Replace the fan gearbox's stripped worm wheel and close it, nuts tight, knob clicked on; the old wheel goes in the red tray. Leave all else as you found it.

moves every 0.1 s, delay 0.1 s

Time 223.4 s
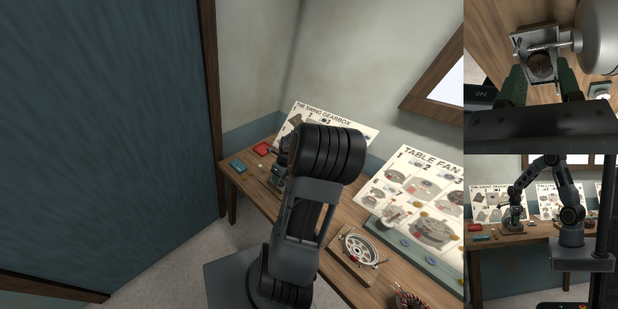C543 R554649364501600500579499561043e537549298

R500504500
hold
R500500500500500501460
R500500500500500501460
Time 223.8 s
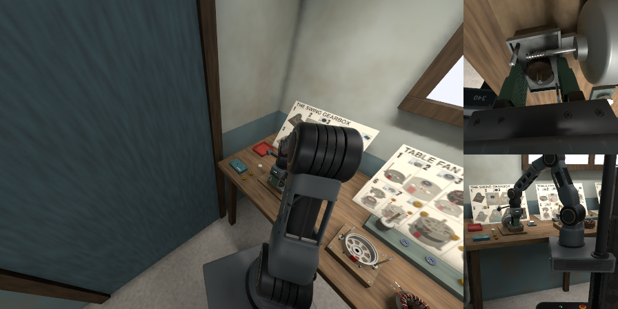C543 R554652364501600501579499561043e538550299

R500499500500500500460
hold
R500500500500500500464
hold
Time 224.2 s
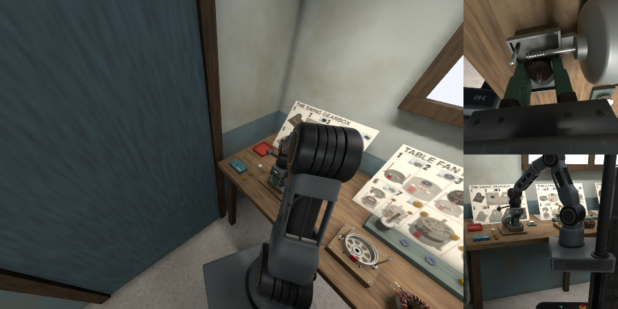C543 R554652364501600501579499561032e538550299

hold
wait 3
R500490500
R500478500
R500470501
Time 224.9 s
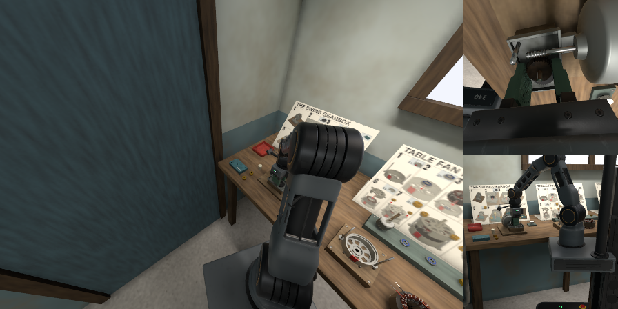C543 R554651364500600501579499561031e537549298

R499469505
R498472517502501501500
R497477532504502502500
R496488546505502503500
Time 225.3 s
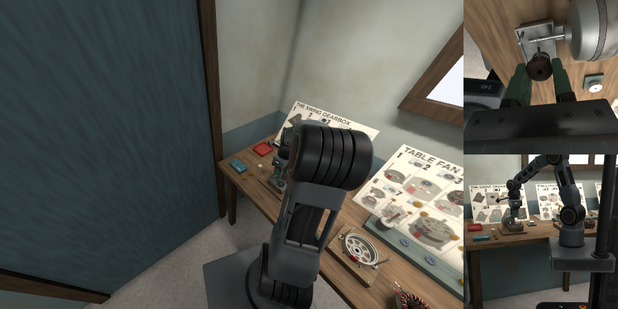C543 R554638367500600502580499561031e536547294

R495498554506503504500
R495505556507504504500
R495508556508504504500
R495511556508503504500
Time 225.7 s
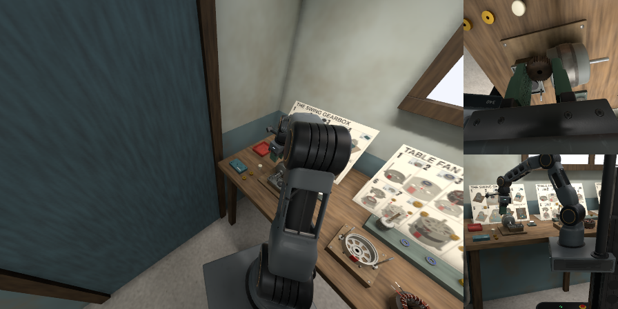C543 R552635388495599510582498557031e538553307

R495514557508503505500
R495516556507503505500
R495516555507504504500
R495517554507504504500
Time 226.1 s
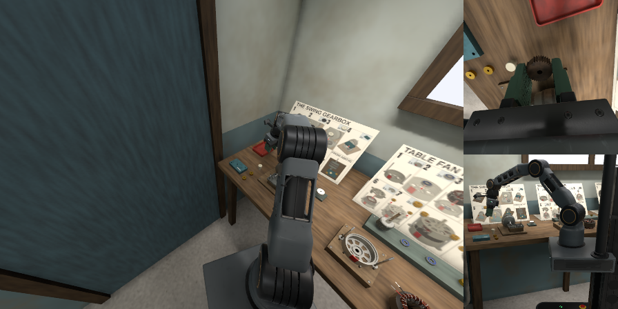C543 R549640411489597519585499553031e540566323

R496517551507503504500
R497514540506502503500
R498510528505502502500
R499505515
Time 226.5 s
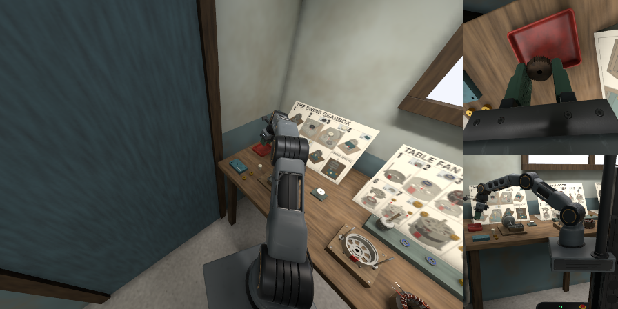C543 R547647432485595528587499549031e541583336

hold
hold
hold
R501509498500500501500
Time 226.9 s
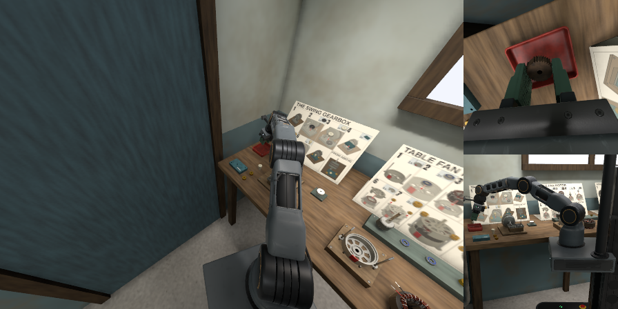C543 R547648436485594531588499548031e541587338

R502518497
R502524497
R501524499
R500522499
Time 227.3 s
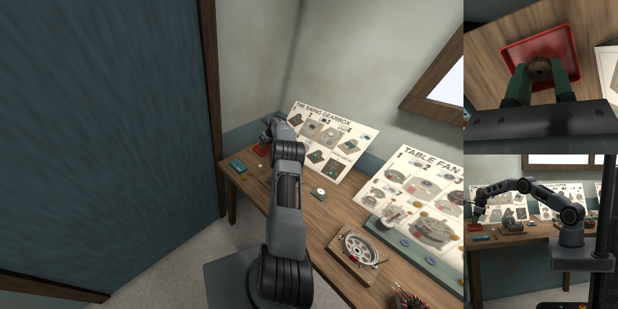C543 R548654435484594531588499548031e542588338

R500517500500500500511
R500510500
hold
hold
